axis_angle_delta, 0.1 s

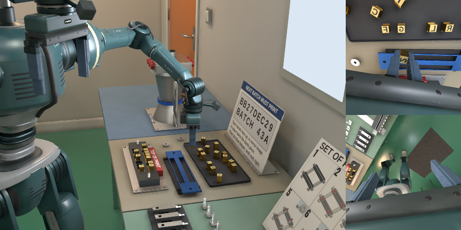R 370 -191 520, 0 0 -100, 0 -100 0, 110. L 328 489 89, 0 1 -100, 46 -89 -1, 15. Base. Camera 887 -753 749, -42 82 -38, 89 46 0

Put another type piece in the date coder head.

right position: 0.0 0.0 0.0
left position: -4.4 -1.4 0.0; rotation: 0.00 0.00 1.00 27.5; gripper: 0.0
